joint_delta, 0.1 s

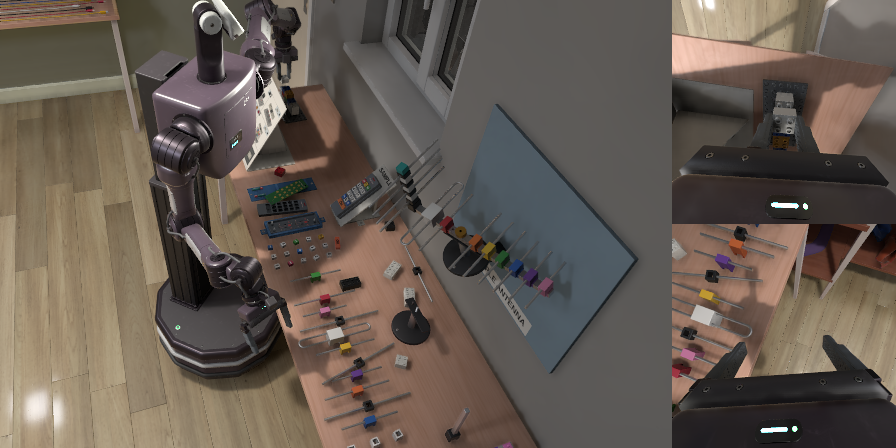R joints -7 -6 36 120 -40 -81 28, 436 -399 109, 45 -19 -88, -39 -92 0, 110. L joints 71 118 -129 49 -48 49 -12, -81 754 117, 10 -10 -99, 71 70 0, 30. Torso joints 746. Base. Camera 797 -1141 1448, -20 66 -73, 92 37 9

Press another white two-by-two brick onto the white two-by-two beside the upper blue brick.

R500500500500500500500500 L516495482494508499505490
